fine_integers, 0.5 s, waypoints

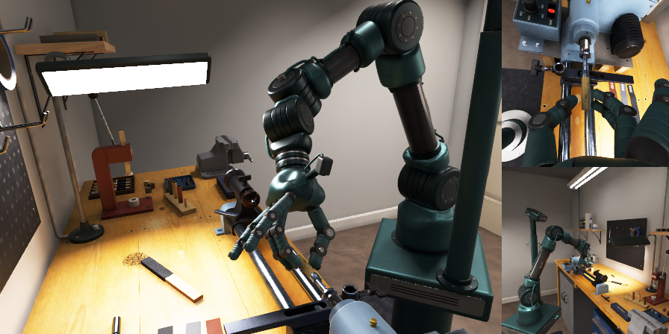R 193 581 134, -31 60 -74, 69 68 26, 22, tips 0 -23 144, 35 101 130, 12 17 147, -12 17 147, -35 101 130. Camera 35 1027 447, 45 -83 -32, -89 -46 -5
19307,58132,13431,-8531,-23676,-6660,2171,0,-2251,14427,3455,10099,13015,1151,1740,14656,-1151,1740,14656,-3454,10100,13014

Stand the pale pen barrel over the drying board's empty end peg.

19300,58125,13444,-8530,-23674,-6662,0,0,-1391,14425,3454,10250,12915,1152,1119,14670,-1152,795,14662,-3454,10251,12915
